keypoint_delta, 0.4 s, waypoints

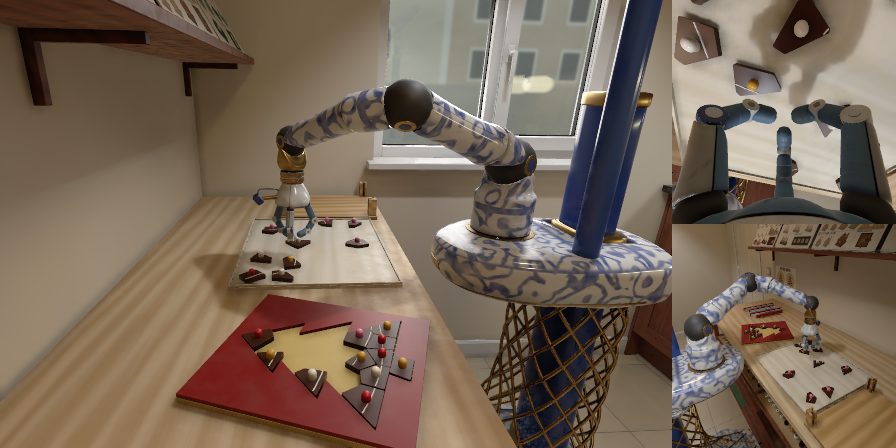R -105 372 981, 0 100 -1, 6 1 100, 19, tips 0 -18 132, 15 9 132, -15 9 133. Base. Camera 435, 1 32 95, 100 -2 0

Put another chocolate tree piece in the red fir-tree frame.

R505506581499500501501500501t500501500i500500500m500500500 B500500500
